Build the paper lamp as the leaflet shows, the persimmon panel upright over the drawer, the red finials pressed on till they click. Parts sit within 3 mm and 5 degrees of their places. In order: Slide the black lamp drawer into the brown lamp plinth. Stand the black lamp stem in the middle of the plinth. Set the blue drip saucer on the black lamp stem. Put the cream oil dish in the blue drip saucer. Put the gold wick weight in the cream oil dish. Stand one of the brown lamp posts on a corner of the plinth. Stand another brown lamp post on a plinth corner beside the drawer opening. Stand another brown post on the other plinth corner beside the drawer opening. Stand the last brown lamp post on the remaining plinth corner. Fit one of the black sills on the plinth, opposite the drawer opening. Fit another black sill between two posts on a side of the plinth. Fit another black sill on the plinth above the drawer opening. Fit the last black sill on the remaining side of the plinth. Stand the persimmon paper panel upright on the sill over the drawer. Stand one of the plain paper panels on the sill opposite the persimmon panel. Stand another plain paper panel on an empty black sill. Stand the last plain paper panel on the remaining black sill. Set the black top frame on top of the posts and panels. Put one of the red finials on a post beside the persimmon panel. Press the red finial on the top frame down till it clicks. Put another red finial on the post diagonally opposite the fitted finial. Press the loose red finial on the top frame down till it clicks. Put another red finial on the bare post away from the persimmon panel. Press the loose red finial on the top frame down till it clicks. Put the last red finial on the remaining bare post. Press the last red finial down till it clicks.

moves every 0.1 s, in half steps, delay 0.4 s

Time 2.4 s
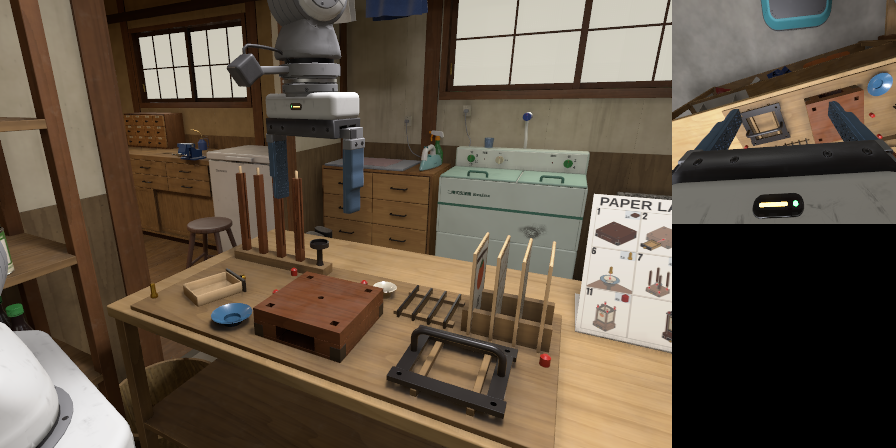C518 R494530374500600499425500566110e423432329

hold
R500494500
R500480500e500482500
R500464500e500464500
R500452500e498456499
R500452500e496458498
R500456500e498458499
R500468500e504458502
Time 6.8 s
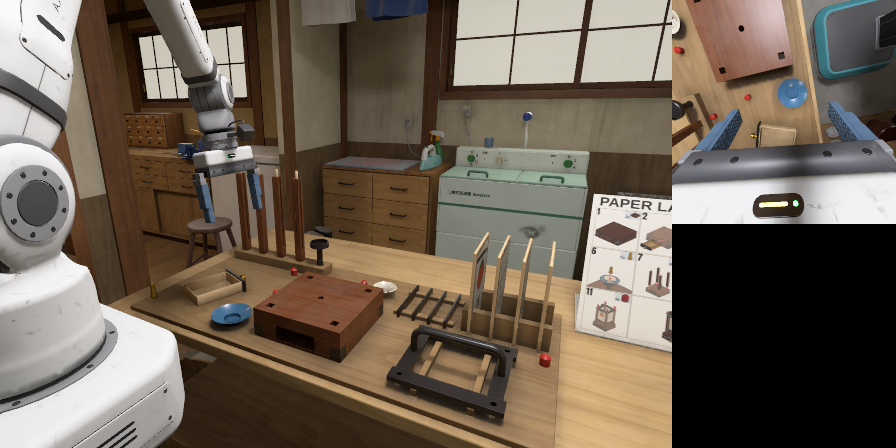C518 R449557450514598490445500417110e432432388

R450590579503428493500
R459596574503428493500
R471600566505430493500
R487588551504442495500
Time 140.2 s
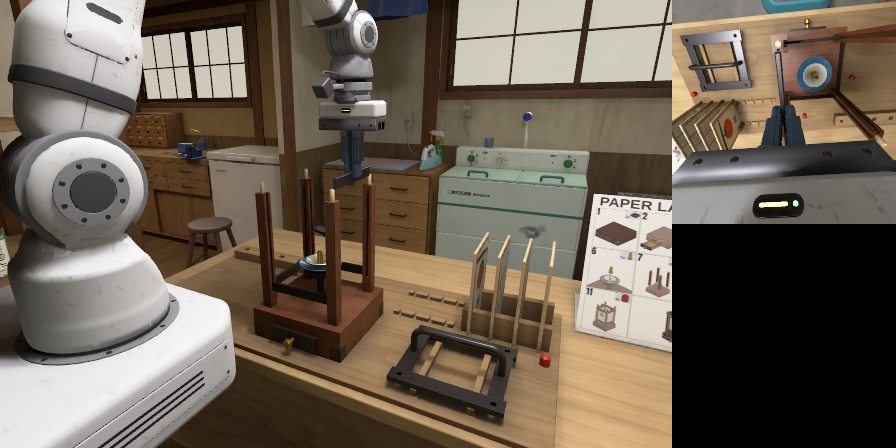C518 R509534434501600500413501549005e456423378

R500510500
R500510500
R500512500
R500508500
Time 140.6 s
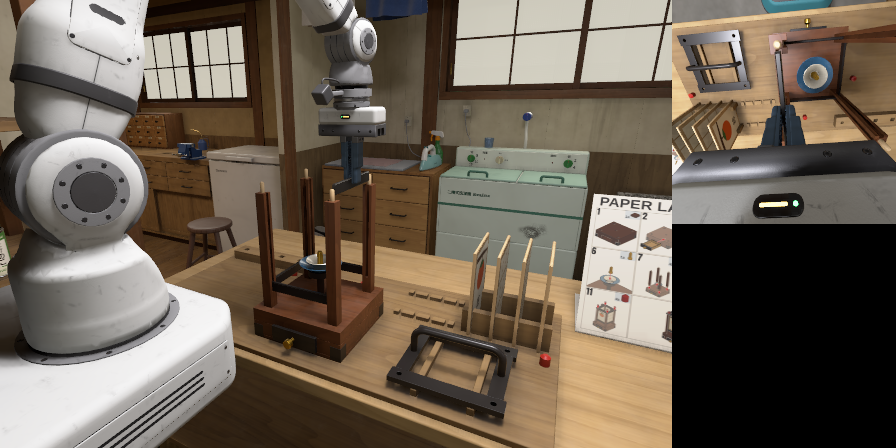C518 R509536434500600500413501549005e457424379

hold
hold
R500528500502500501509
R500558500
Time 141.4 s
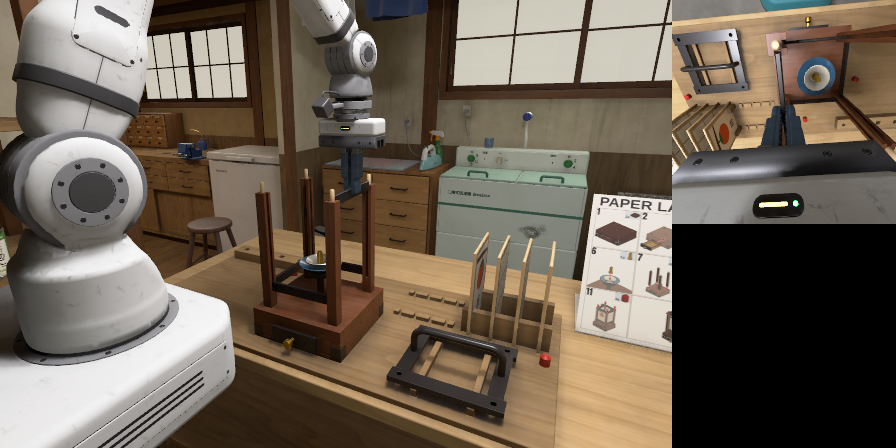C518 R509543434500600500413500549005e459425381

R501582498516500529500
R498582499516500529500
R497584501510500517509
R498584499
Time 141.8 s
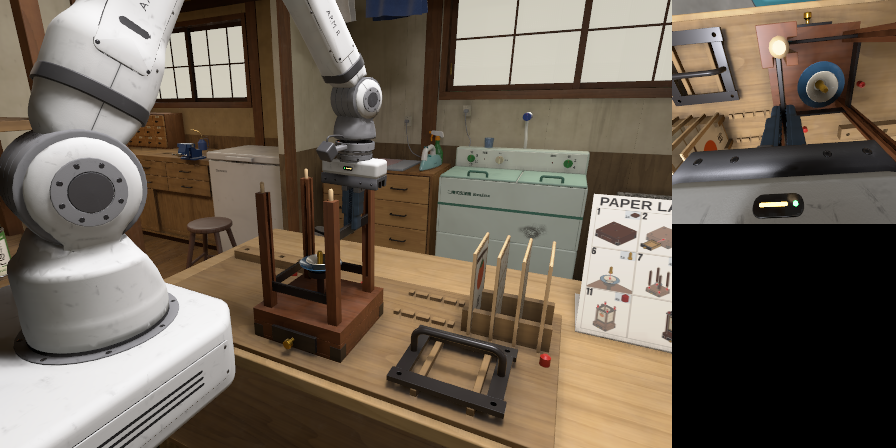C518 R509560434494600504413493549006e467430389

R498574499502500501509
R498560499
R500542500
R499528502
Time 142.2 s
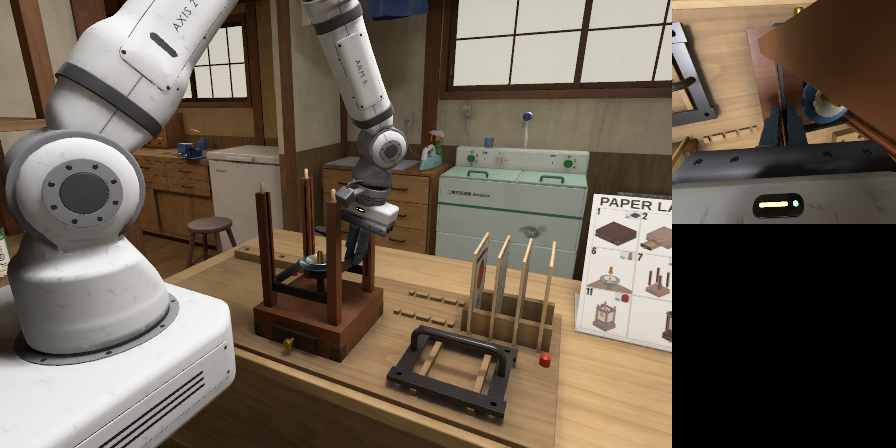C518 R509575434478597512416475548008e482440395

R499514502
hold
R500500500
hold
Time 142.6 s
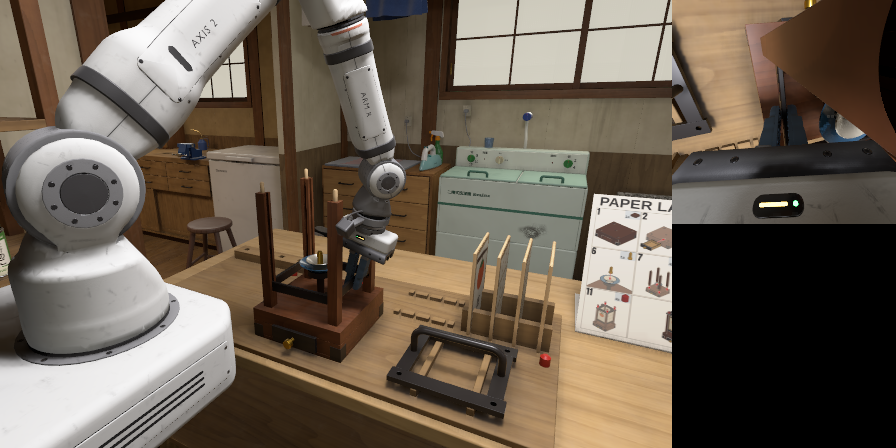C518 R508589434478597513416474548009e489448400

R500500500499500502510
R500500500499500502506
hold
hold
hold
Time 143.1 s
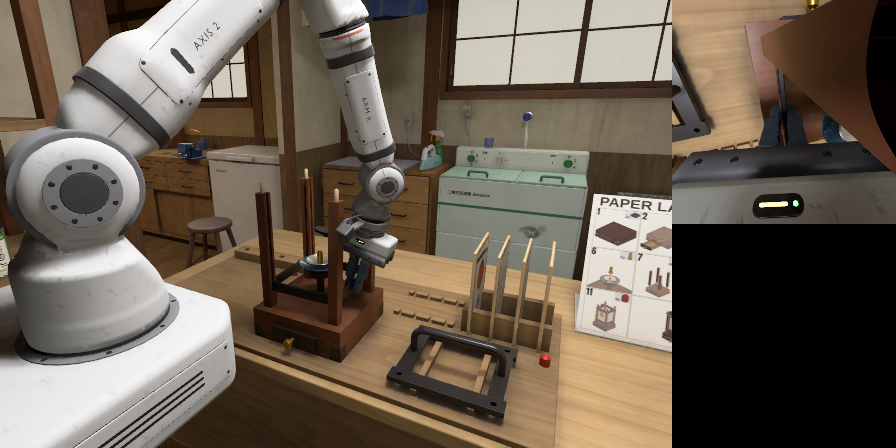C518 R508590434478597513416474548008e490449401

R500500500
hold
hold
hold
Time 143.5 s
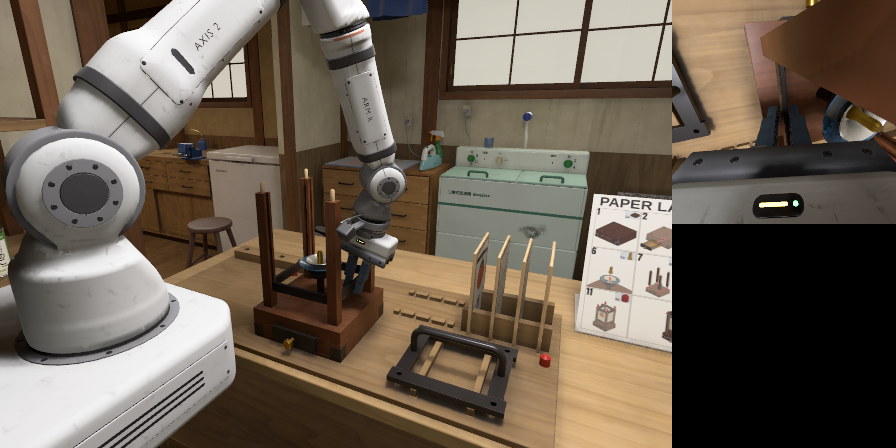C518 R508590434477597513416474548014e490450401

R500466500
R500426500
R500392500
R501374498499500497500
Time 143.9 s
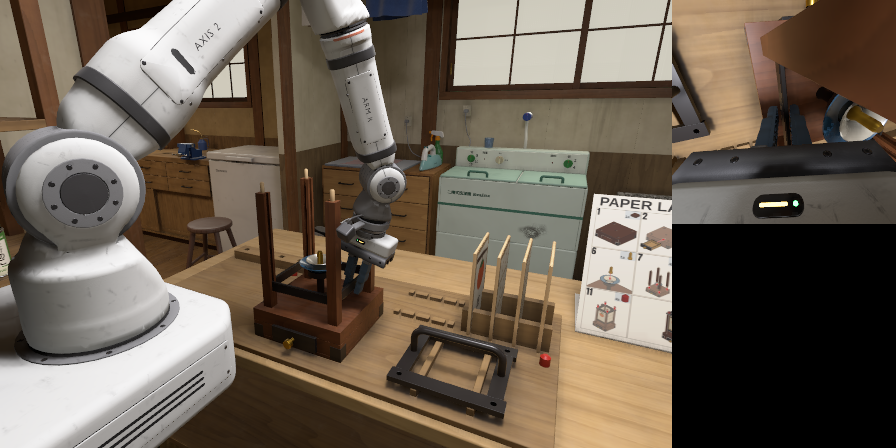C518 R508590434477597513416474548014e490450401

R500364500495500491500
R498362499490500483500
R498362499486498477500
R502366501484500476500
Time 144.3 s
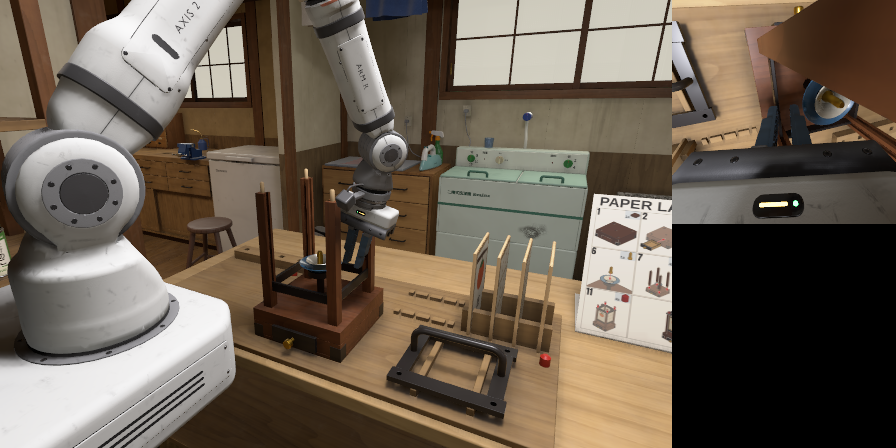C518 R509573434478597513416474548014e483441395

R510378502489500480500
R523398503493500486512
R560426508
R598458515496500498500
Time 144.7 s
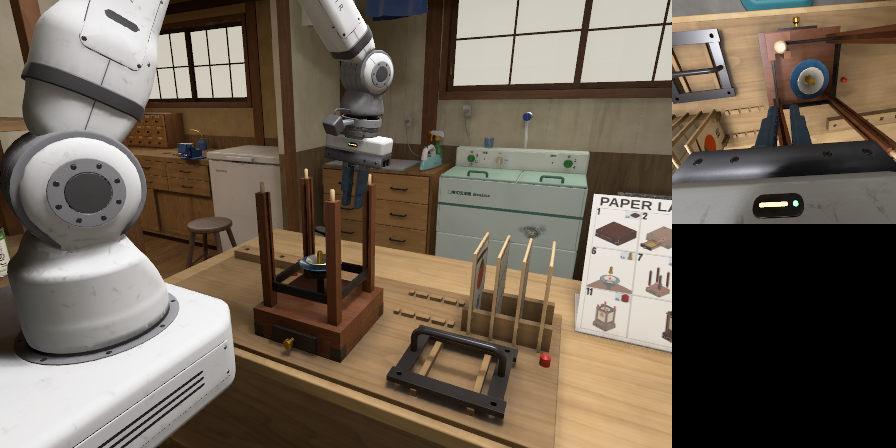C518 R509543434491599505413490549014e464427383

R623500519
R629534519
R627556518
R624566517
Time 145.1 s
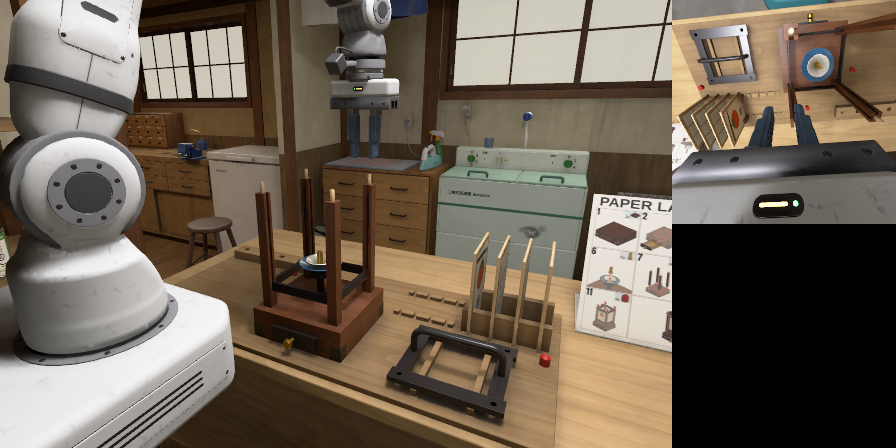C518 R517523435500600501413500549026e456423377

R619576517
R615582515
R605590513
R591594511
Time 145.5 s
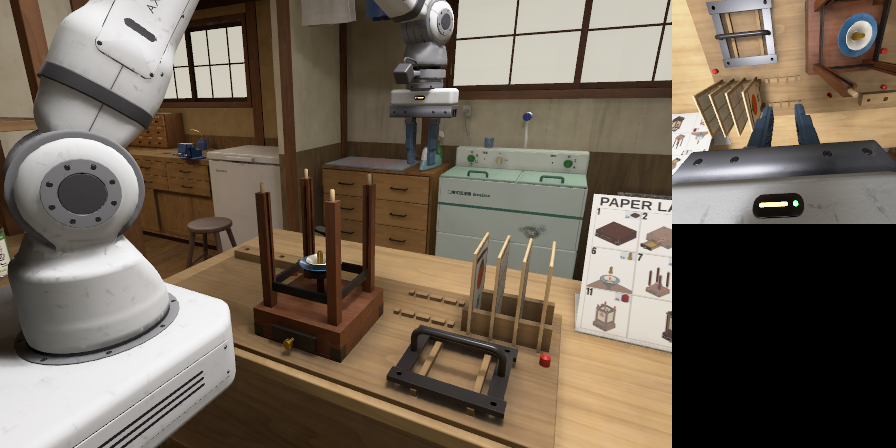C518 R544530439500600499413500549026e474432386

R561588509
R533572505
R513542501
hold
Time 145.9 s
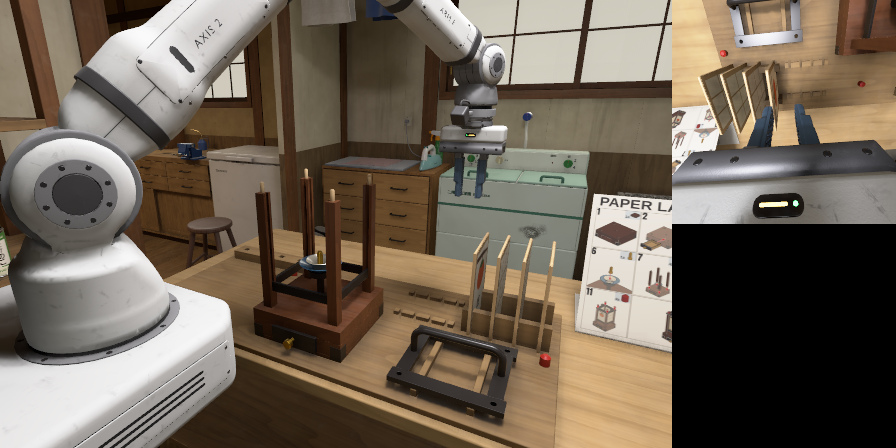C518 R567548442499600499413500549026e494449395

R500502500
hold
hold
hold
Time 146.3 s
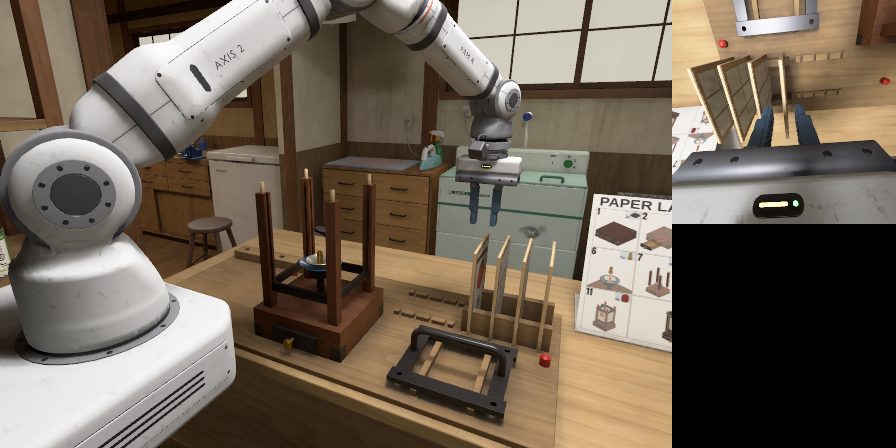C518 R574560443500600499413500549026e503460398

R500528500
R500556500
R498568499
R500556500
R500532500
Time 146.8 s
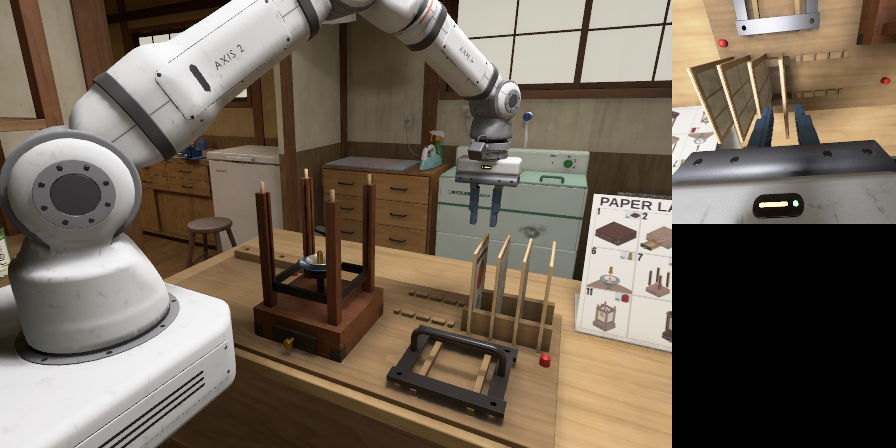C518 R574560443500600500413500549026e503460399

R500512500
hold
R498498499500500500474
hold
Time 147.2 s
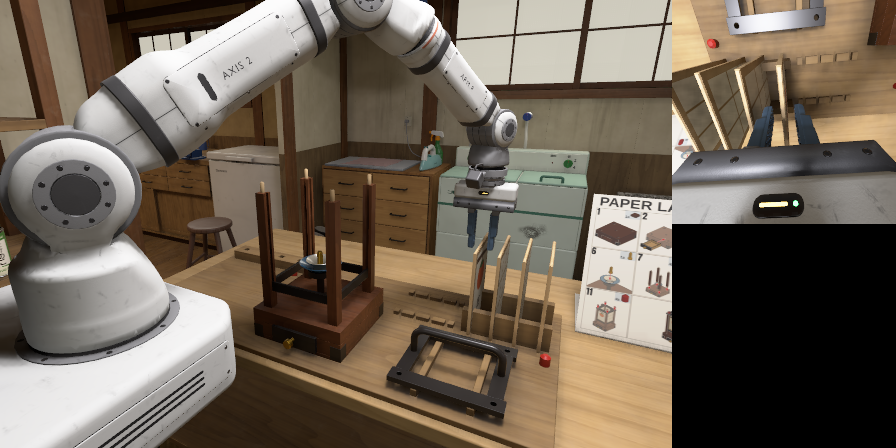C518 R574573443500600500413500549026e506466400

hold
hold
hold
hold
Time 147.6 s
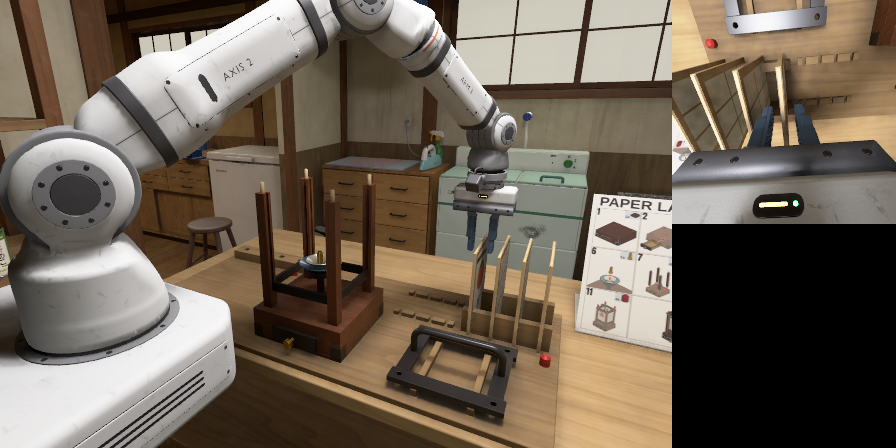C518 R574574443500600500413500549022e506467401

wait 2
R500468500
R500432500
R494406499500508500500
R486398498500518500500
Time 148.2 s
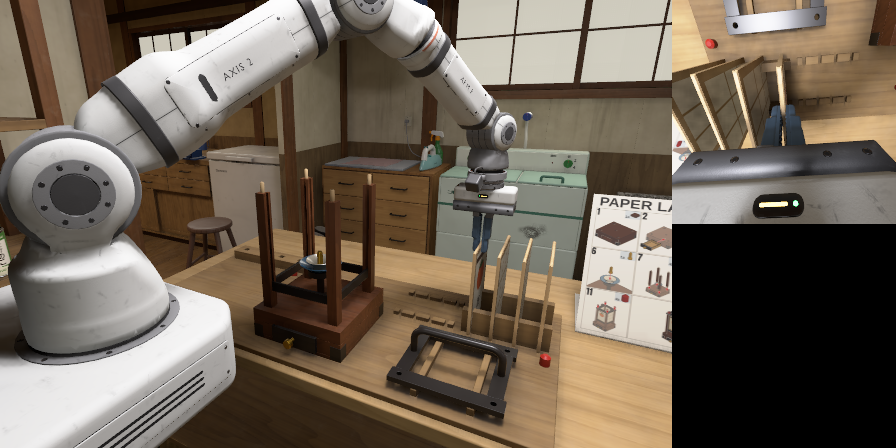C518 R574574443500600500413500549005e506467401

R461390494500532500500
R437388490499542502500
R416392487499546502500
R408400486499548502500
